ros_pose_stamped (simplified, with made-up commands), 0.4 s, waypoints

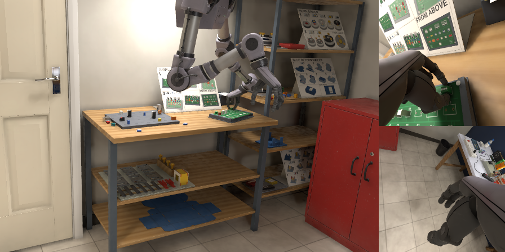R 313 -287 283, -21 -5 -98, 98 0 -21, 60, tips 15 9 125, 24 84 126, 5 84 125, -14 85 122, -36 84 110. L 71 687 38, -4 1 -100, 99 -10 -4, 7, tips 13 -32 123, 22 -63 125, 5 -45 63, -12 -43 55, -28 -41 51. Base. Camera 374 -1653 564, -23 93 -27, 97 25 6
right_pose: {position: {x: 0.3130, y: -0.2873, z: 0.2834}, orientation: {x: -0.701, y: -0.705, z: 0.093, w: 0.055}}
right_gripper: {position: 0.0600}
right_thumb: {thumb_x: 0.0153, thumb_y: 0.0092, thumb_z: 0.1246}
right_index: {index_x: 0.0239, index_y: 0.0842, index_z: 0.1257}
right_middle: {middle_x: 0.0050, middle_y: 0.0842, middle_z: 0.1253}
right_ring: {ring_x: -0.0142, ring_y: 0.0848, ring_z: 0.1217}
right_little: {little_x: -0.0359, little_y: 0.0844, little_z: 0.1095}
left_pose: {position: {x: 0.0709, y: 0.6867, z: 0.0378}, orientation: {x: -0.741, y: -0.671, z: 0.011, w: 0.014}}
left_gripper: {position: 0.0072}
left_thumb: {thumb_x: 0.0134, thumb_y: -0.0320, thumb_z: 0.1230}
left_index: {index_x: 0.0219, index_y: -0.0635, index_z: 0.1251}
left_middle: {middle_x: 0.0050, middle_y: -0.0448, middle_z: 0.0626}
left_ring: {ring_x: -0.0118, ring_y: -0.0430, ring_z: 0.0555}
left_little: {little_x: -0.0278, little_y: -0.0406, little_z: 0.0509}
base: {forward: 0.0000, left: 0.0000, turn_left: 0.000}

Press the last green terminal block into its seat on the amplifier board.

right_pose: {position: {x: 0.3133, y: -0.2868, z: 0.2834}, orientation: {x: -0.701, y: -0.705, z: 0.092, w: 0.055}}
right_gripper: {position: 0.0602}
right_thumb: {thumb_x: 0.0153, thumb_y: 0.0096, thumb_z: 0.1245}
right_index: {index_x: 0.0240, index_y: 0.0844, index_z: 0.1257}
right_middle: {middle_x: 0.0050, middle_y: 0.0837, middle_z: 0.1253}
right_ring: {ring_x: -0.0146, ring_y: 0.0855, ring_z: 0.1217}
right_little: {little_x: -0.0358, little_y: 0.0843, little_z: 0.1097}
left_pose: {position: {x: 0.0716, y: 0.6869, z: 0.0412}, orientation: {x: -0.741, y: -0.671, z: 0.012, w: 0.014}}
left_gripper: {position: 0.0104}
left_thumb: {thumb_x: 0.0129, thumb_y: -0.0283, thumb_z: 0.1242}
left_index: {index_x: 0.0219, index_y: -0.0631, index_z: 0.1260}
left_ring: {ring_x: -0.0116, ring_y: -0.0427, ring_z: 0.0557}
left_little: {little_x: -0.0274, little_y: -0.0398, little_z: 0.0509}
